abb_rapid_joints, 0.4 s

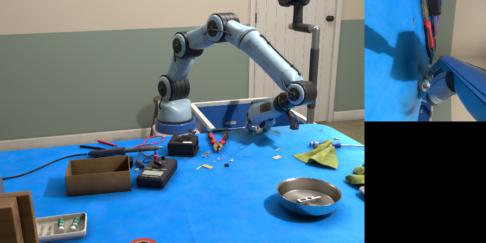R joints -114 31 30 61 -5 114 115, 16 500 16, -21 -69 -69, 96 -29 0, 16, tips 18 32 148, 18 79 149, 8 51 88, -12 47 78, -26 46 71. Camera 562 1871 497, -18 -94 -29, -98 19 -3
MoveAbsJ [-114.3,30.8,30.0,61.2,-4.8,114.2,115.4], vmax, fine, tool0;
g_MoveTo 15.7;
Set_thumb [17.7,31.7,148.3];
Set_index [18.0,78.9,149.0];
Set_middle [7.7,51.4,88.0];
Set_ring [-11.9,47.5,78.1];
Set_little [-25.6,46.0,70.9];

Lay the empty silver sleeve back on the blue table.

MoveAbsJ [-115.7,25.0,30.5,63.9,-7.1,110.5,120.4], vmax, fine, tool0;
g_MoveTo 20.7;
Set_thumb [19.9,26.8,148.4];
Set_index [18.0,83.9,149.0];
Set_middle [7.6,51.8,87.5];
Set_ring [-12.0,47.1,77.7];
Set_little [-25.4,46.2,70.7];
